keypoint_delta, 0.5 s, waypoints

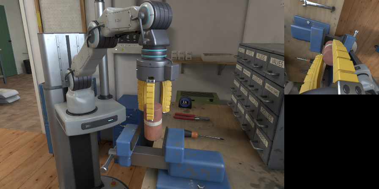R 28 212 496, 0 100 0, -95 0 -31, 47. Camera 417, 0 31 95, 100 0 0

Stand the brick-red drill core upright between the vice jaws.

R499545499486500495515500504
